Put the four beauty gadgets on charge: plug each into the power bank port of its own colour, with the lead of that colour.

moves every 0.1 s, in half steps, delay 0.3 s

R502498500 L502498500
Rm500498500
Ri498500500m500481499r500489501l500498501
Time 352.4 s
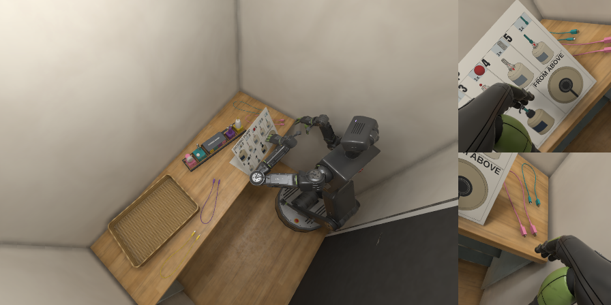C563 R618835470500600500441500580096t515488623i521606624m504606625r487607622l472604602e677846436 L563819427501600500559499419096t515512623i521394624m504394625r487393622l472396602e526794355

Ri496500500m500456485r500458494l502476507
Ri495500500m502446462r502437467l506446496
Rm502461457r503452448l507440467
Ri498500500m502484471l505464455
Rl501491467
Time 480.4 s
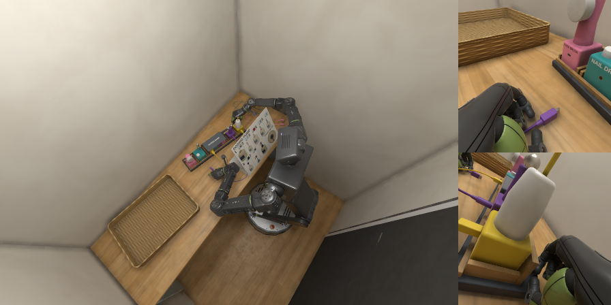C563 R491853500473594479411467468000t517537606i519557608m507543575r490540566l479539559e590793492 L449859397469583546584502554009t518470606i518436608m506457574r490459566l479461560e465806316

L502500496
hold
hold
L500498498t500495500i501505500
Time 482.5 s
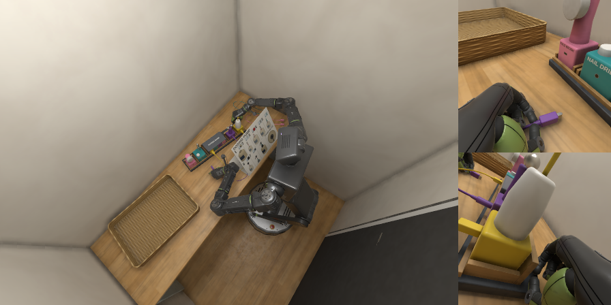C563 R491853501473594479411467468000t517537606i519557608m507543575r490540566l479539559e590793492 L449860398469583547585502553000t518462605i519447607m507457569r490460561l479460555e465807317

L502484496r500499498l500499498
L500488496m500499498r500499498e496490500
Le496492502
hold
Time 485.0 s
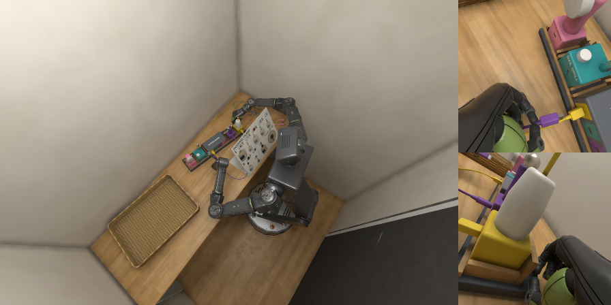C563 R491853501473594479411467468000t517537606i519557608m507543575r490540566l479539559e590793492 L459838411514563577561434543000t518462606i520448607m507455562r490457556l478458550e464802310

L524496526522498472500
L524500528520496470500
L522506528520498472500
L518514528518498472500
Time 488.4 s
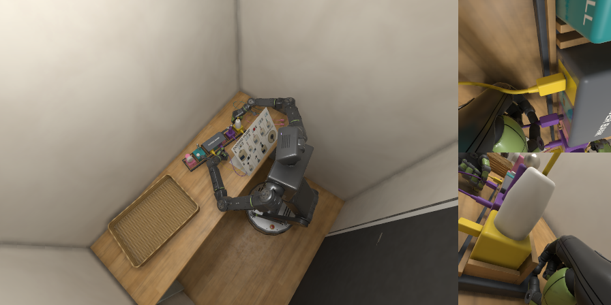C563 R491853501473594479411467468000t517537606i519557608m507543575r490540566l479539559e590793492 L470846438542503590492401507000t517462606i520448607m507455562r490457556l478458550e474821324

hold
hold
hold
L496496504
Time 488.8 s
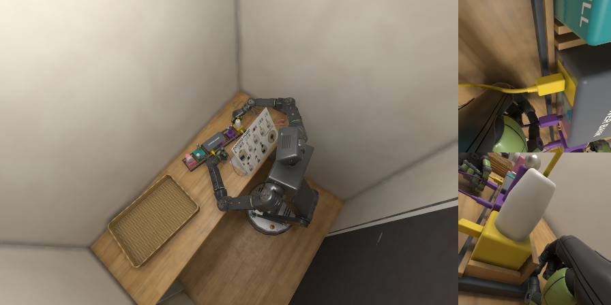C563 R491853500473594479411467468000t517537606i519557608m507543575r490540566l479539559e589793491 L470846438542503591492401507000t517462605i520448607m507455562r490457556l478458550e474820325

L496494506
L494494508
L494494508
hold
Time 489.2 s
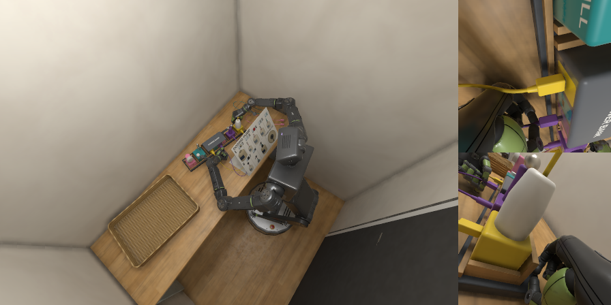C563 R491853500473594479411467468000t517537606i519557608m507543575r490540566l479539559e589793491 L470847439542503590492401508000t516462605i520448607m507455562r490457556l478458550e474820325

hold
L494492512
L492490516
L490488518
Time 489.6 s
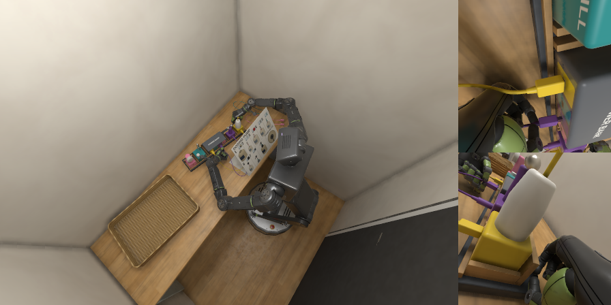C563 R491853500473594479411467468000t517537606i519557608m507543575r490540566l479539559e589793492 L470847439542503591492401508000t516462605i520448607m507455562r490457556l478458550e474820325

L488488522
hold
hold
hold
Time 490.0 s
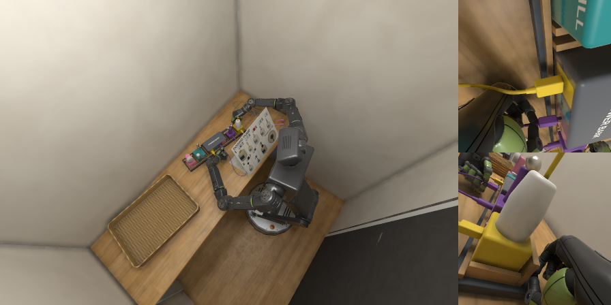C563 R491852500473594480411467468000t517537606i519557608m507543575r490540566l479539559e589793491 L469847439543504590491401508000t516461604i520447607m507455562r490457556l478458550e474820326

L486486524
L486484526
L486484526
hold
hold
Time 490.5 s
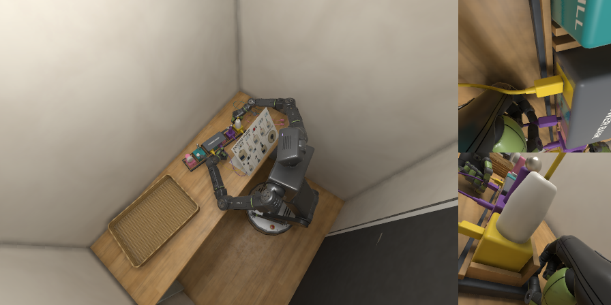C563 R491852500473594480411467468000t517537606i519557608m507543575r490540566l479539559e589793491 L469847439543504590491401509000t516461604i520447606m507455562r490457556l478458550e474820327

L488486528
L490484530
hold
hold
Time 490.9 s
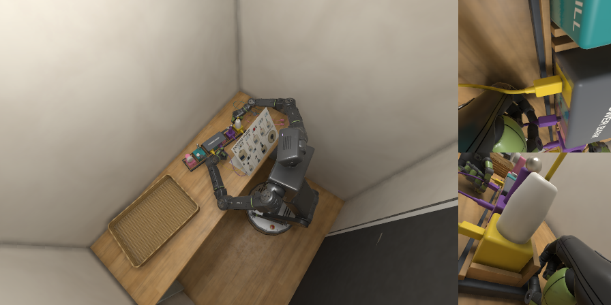C563 R491852500473594480411467468000t517537606i519557608m507543575r490540566l479539559e589793491 L469846439542504590491401509000t516461604i520447606m507455562r490457556l478458550e474820327

L488488526
hold
hold
hold
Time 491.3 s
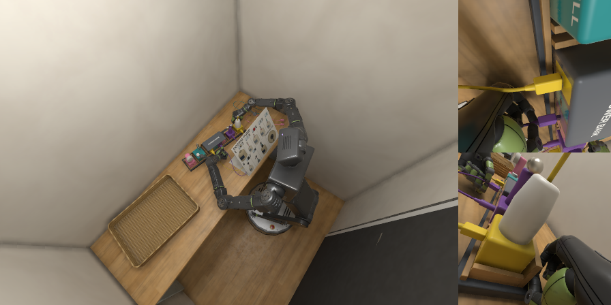C563 R491852500473594480411467468000t517537606i519557608m507543575r490540566l479539559e589793491 L469846440542504590491401509000t516461604i519446606m507455562r490457556l478458550e474819328

hold
hold
hold
Rt501499500 L498490510
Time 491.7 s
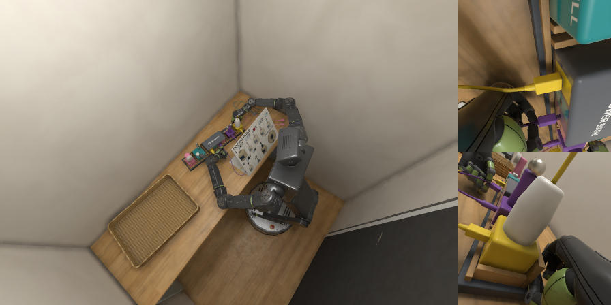C563 R491853500473594480411467468000t517538606i519557608m507543575r490540566l479539559e589793492 L469846441542504591491401508000t516461604i519446606m507455562r490457556l478458550e474819328

L500490504e496494498
Rt502499500 L502494498e496496494
L504494494
Rt502499501
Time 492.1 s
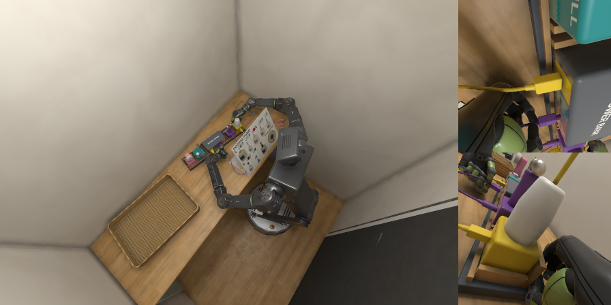C563 R491853501473594479411467468000t516538606i519557608m507543575r490540566l479539559e589793492 L468845441542504591491401508000t516461604i520446607m507455562r490457556l478458550e474819329

L504496496
hold
hold
hold
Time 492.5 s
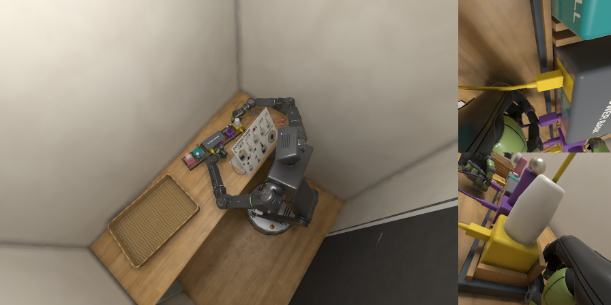C563 R491853501473594479411467468000t517537606i519557608m507543575r490540566l479539559e590793492 L469845441542503591492401507000t516462605i520447607m507455562r490457556l478458550e473819327

hold
hold
R498498500 L502498494
R496498502 L504498492502500500500
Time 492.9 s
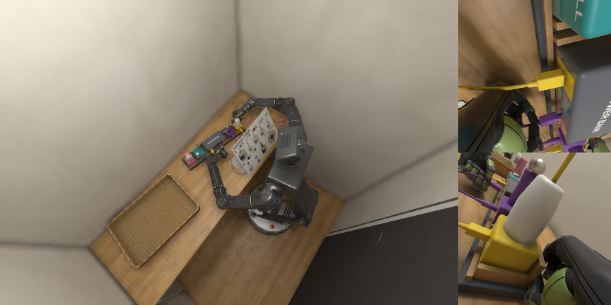C563 R491853501473594479411467468000t518537606i519557608m507543575r490540566l479539559e590793492 L469845441542503591492401507000t516462605i520447607m507455562r490457556l478458550e473819327

R494496504 L504500492504500496500
R496496504t499500500 L502502494506500494500
R498496504 L500502494504500496500
L502498496502500498500
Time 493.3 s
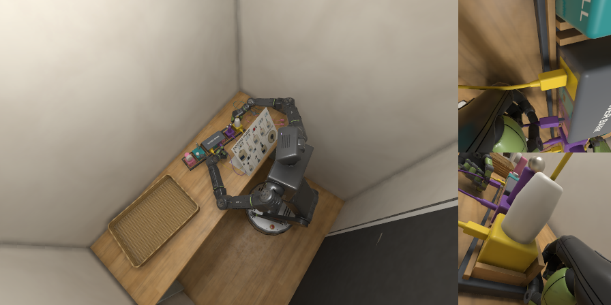C563 R490853501473594479411467468000t519537607i519557608m507543575r490540566l479539559e589794491 L470845440542502591491401506000t516462605i520448607m507455562r490457556l478458550e473819326

hold
R500496496
hold
L500498498498500498500
L500500500496500496500
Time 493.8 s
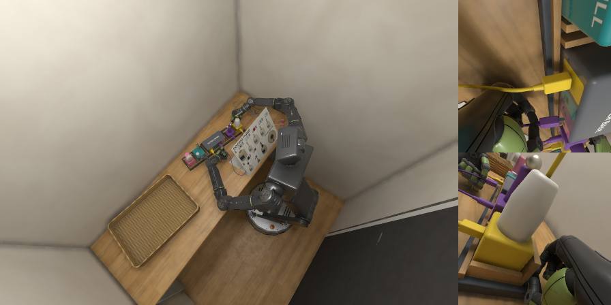C563 R490853502473594479411467468000t518537607i519557608m507543575r490540566l479539559e588794491 L470845440542499591489401504000t516462605i520448607m507455562r490457556l478458550e474821325

L502500500494498492500
L502502500492498490500
L500500500494498492500
L500500500496498494500
hold
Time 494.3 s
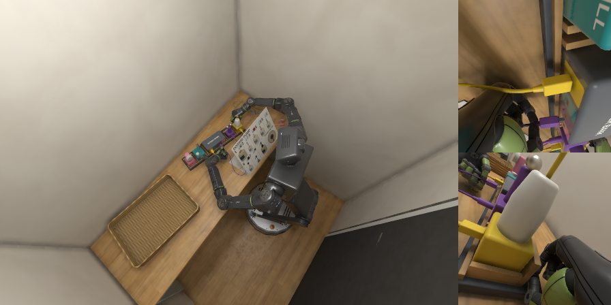C563 R490853502473594479411467468000t518537607i519557608m507543575r490540566l479539559e588794491 L470846440542500591485401507000t516462605i520448607m507455562r490457556l478458550e474820326

hold
hold
R502500498 L500496498
R502504498 L498496500
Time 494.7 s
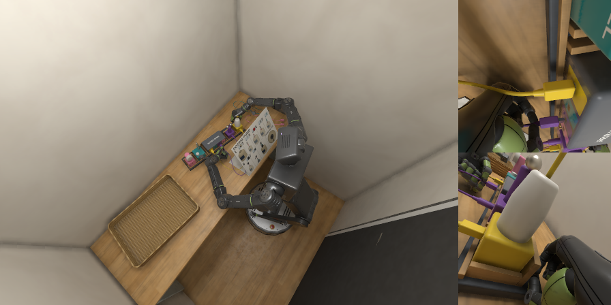C563 R490853502473594479411467468000t518537607i519557608m507543575r490540566l479539559e588794491 L470847441541501591481402510000t516462605i520448607m507455562r490457556l478458550e474820328

R500506496 L496496502
R500508496 L496496504
R500510496 L496498504
R500510496 L496498504
hold
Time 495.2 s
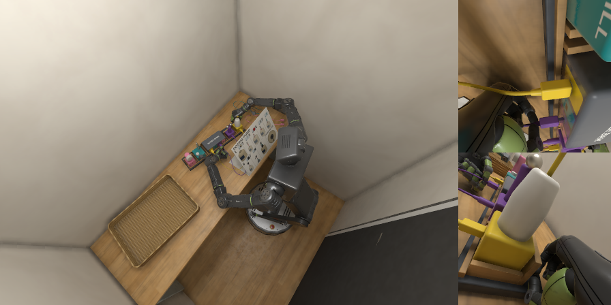C563 R490853502472594479411467468000t518537606i519557608m507543575r490540566l479539559e588794491 L469846441541501591481402510000t516462605i520448607m507455562r490457556l478458550e474820329

hold
L496498502
L496498502500500500500
Rt499499502
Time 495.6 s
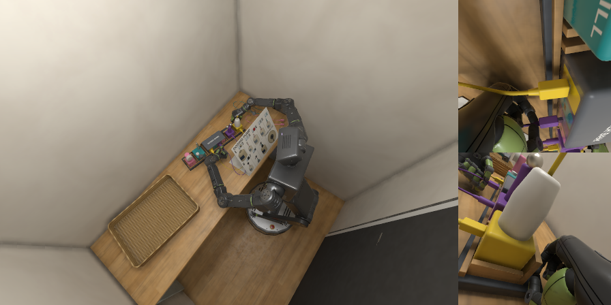C563 R490854502473594480411467468000t518538605i519557608m507543575r490540566l479539559e587795491 L469846442541501591481402510000t516462605i520448607m507455562r490457556l478458550e474819330

hold
R500512496 L494496502
R500514496 L492496504
R500516494t499498502 L492496506
Rt499498503 L490496508
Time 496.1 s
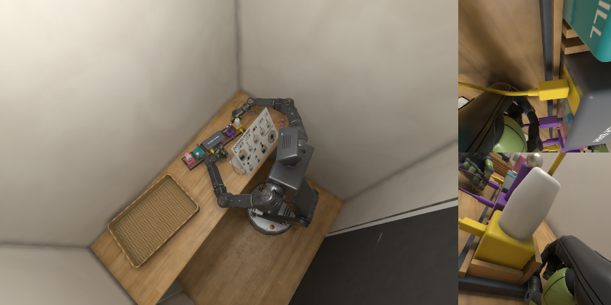C563 R490854502473594480411467468000t518538606i519557608m507543575r490540566l479539559e587795491 L469846442541502591481402511000t516462605i520448607m507455562r490457556l478458550e474819330

Rt499497503
R498516496
hold
hold
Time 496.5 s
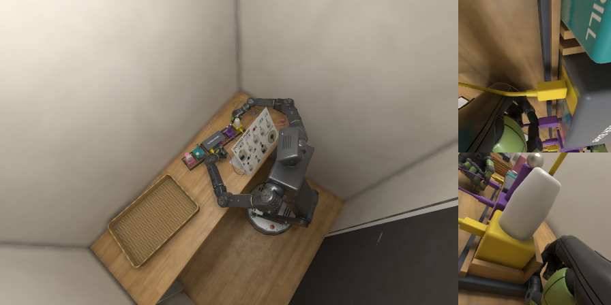C563 R490854502472594480411467468000t517539606i519557608m507543575r490540566l479539559e587795491 L468846442541502591481403511000t516462605i520447607m507455562r490457556l478458550e474819331

R498522496t499496503 L490494508
R500526496 L488494512
R500530494 L486494514
R498532494t499495504 L486496516
L484496518
